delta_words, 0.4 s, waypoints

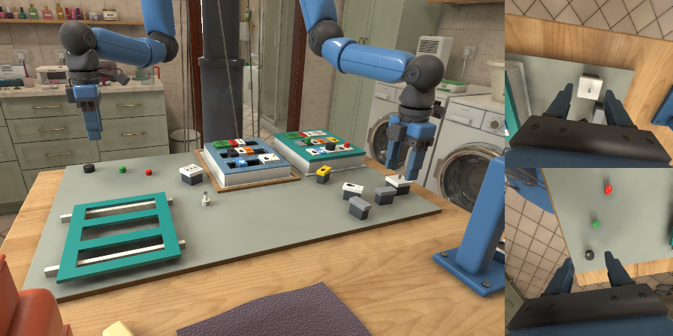R -400 263 790, 0 100 0, 34 0 -94, 58. L 364 312 696, 0 100 0, 31 0 -95, 58. Base. Camera 386, 1 41 91, 100 -2 0

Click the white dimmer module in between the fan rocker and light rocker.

R right 0 L right 1 down 21 near 1 close 27 B500500500
